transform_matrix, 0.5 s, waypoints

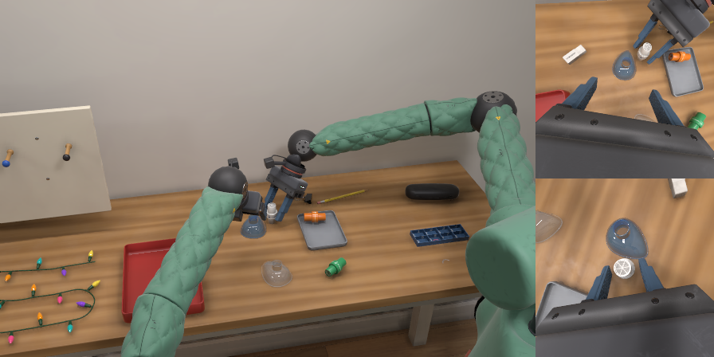R 729 -474 34, 22 50 -84, 91 -41 0, 48. L 744 -336 123, 13 -57 -81, -97 -22 0, 92. Camera 169 696 1029, 36 -74 -56, -90 -43 -1
right matrix: 0.343 0.912 0.224 0.729 0.764 -0.410 0.498 -0.474 0.546 0.000 -0.837 0.034; gripper: 0.048
left matrix: 0.180 -0.975 0.130 0.744 -0.791 -0.222 -0.570 -0.336 0.585 0.000 -0.811 0.123; gripper: 0.092

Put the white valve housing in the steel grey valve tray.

right matrix: 0.343 0.912 0.224 0.729 0.764 -0.410 0.499 -0.474 0.547 0.000 -0.837 0.034
left matrix: 0.181 -0.975 0.127 0.742 -0.792 -0.221 -0.569 -0.326 0.584 0.002 -0.812 0.137
